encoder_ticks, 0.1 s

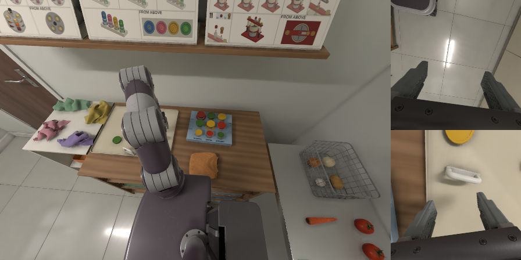R joints 68 30 41 84 -1 24 6, 200 -548 99, -1 -1 -100, 96 29 -1, 71. L joints 43 16 35 98 0 31 -43, 322 432 191, 0 0 -100, 0 100 0, 94. Torso joints 809. Base. Head -86 57. Camera -54 -70 841, 4 -54 -84, -100 -7 0
2826,2393,2519,3007,2032,2317,2117,71,2536,2228,2445,3166,2047,2402,1560,94,809,0,0,2048,1070,2700

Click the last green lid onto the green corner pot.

2737,2421,2497,2979,2044,2337,2109,71,2537,2228,2444,3166,2048,2403,1559,94,809,0,0,2048,1072,2700
